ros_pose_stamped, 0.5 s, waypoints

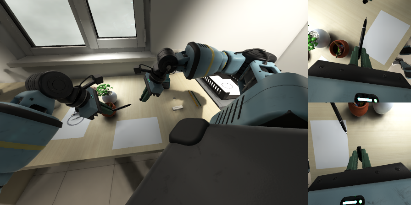R 485 -349 105, 40 23 -89, 79 -58 20, 13. L 545 -192 108, -3 -52 -85, -90 39 -20, 9. Camera 204 -66 433, 45 -59 -67, -79 -61 0
right_pose: {position: {x: 0.4854, y: -0.3491, z: 0.1052}, orientation: {x: -0.858, y: -0.456, z: -0.238, w: 0.010}}
right_gripper: {position: 0.0130}
left_pose: {position: {x: 0.5447, y: -0.1920, z: 0.1075}, orientation: {x: 0.505, y: -0.820, z: 0.220, w: 0.156}}
left_gripper: {position: 0.0090}

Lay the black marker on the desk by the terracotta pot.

right_pose: {position: {x: 0.5391, y: -0.3347, z: 0.0445}, orientation: {x: -0.915, y: -0.337, z: -0.209, w: 0.069}}
right_gripper: {position: 0.0000}
left_pose: {position: {x: 0.5753, y: -0.1365, z: 0.0449}, orientation: {x: 0.617, y: -0.745, z: 0.165, w: 0.192}}
left_gripper: {position: 0.0005}
